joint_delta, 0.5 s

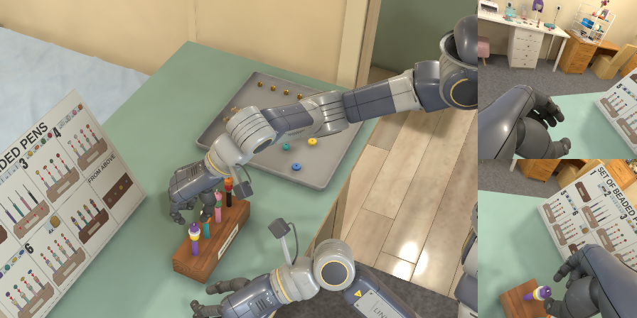R joints 5 62 -53 80 26 -88 36, 580 15 161, 1 -4 -100, 97 25 0, 14, tips 15 26 125, 15 68 126, 6 43 74, -10 41 65, -22 40 58. L joints 56 11 -71 121 -22 -70 100, 526 191 160, 73 -37 -57, -45 -89 0, 25, tips 15 -27 124, 21 -66 125, 4 -67 125, -12 -67 122, -27 -69 109. Torso joints 627. Base. Camera 393 808 1111, 9 -71 -70, -99 -12 0

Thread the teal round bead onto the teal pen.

R643471518667542405464499t501500500i500500500m500500500r500499501l501499502 L500500500500501500500501t500500500i500499500m500500500r500500500l500500500 B500500500
